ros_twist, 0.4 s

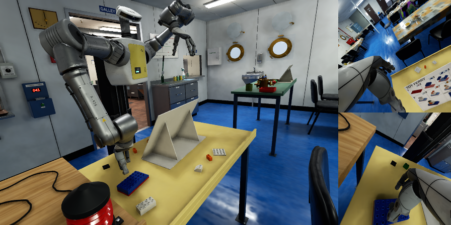R 276 -542 64, 10 -13 -99, -71 69 -16, 26, tips 15 21 122, 17 80 124, 7 47 80, -11 44 71. L 433 -42 541, -9 5 -99, -97 21 10, 104, tips 9 10 133, 25 -112 135, 6 -113 135, -11 -113 131. Base. Camera 683 -1054 477, -32 91 -27, 95 31 -8

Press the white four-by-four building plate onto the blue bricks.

right_twist: {linear: {x: 0.199, y: -0.058, z: 0.000}, angular: {x: -0.05, y: 0.05, z: 0.97}}
right_gripper: {position: 0.025}
right_thumb: {thumb_x: 0.000, thumb_y: 0.000, thumb_z: 0.000}
right_index: {index_x: 0.000, index_y: 0.000, index_z: 0.000}
right_middle: {middle_x: 0.000, middle_y: 0.000, middle_z: 0.000}
right_ring: {ring_x: 0.000, ring_y: 0.000, ring_z: 0.000}
left_twist: {linear: {x: -0.001, y: 0.000, z: 0.000}, angular: {x: 0.00, y: 0.00, z: 0.00}}
left_gripper: {position: 0.104}
left_thumb: {thumb_x: 0.000, thumb_y: 0.000, thumb_z: 0.000}
left_index: {index_x: 0.000, index_y: 0.000, index_z: 0.000}
left_middle: {middle_x: 0.000, middle_y: 0.000, middle_z: 0.000}
left_ring: {ring_x: 0.000, ring_y: 0.000, ring_z: 0.000}
cmd_vel: {linear: {x: 0.000, y: 0.000}, angular: {z: 0.000}}
